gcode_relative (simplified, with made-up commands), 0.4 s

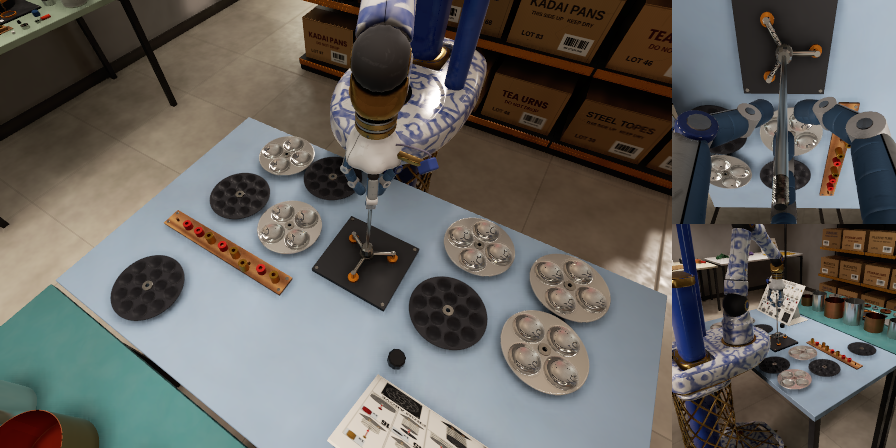R 409 160 1029, -1 -1 -100, 86 -50 0, 20, tips 0 -18 147, 15 9 146, -16 9 146. Base. Camera 783 338 1515, -48 -33 -82, -53 85 -3

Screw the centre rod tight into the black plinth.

G91 G1 X-0.1 Y-0.1 Z10.1 A0.2 B0.0 C46.4 S19.6
